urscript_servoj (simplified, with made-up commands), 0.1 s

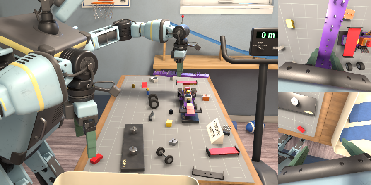R joints 125 74 -84 133 104 -100 23, 345 -317 155, 0 0 -100, 61 -79 0, 110. L joints 134 65 -111 80 -81 89 10, 516 503 118, 0 0 -100, -6 -100 0, 39. Torso joints 440. Base. Camera 632 -934 528, -21 92 -34, 98 22 -1
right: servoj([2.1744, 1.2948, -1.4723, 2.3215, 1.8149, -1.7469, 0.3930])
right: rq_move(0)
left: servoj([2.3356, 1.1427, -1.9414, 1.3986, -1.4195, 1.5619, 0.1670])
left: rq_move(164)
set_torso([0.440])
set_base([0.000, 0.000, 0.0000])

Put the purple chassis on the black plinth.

right: servoj([2.1744, 1.2959, -1.4722, 2.3214, 1.8144, -1.7467, 0.3917])
left: servoj([2.3490, 1.1297, -1.9086, 1.5278, -1.4081, 1.5919, 0.2111])
left: rq_move(255)
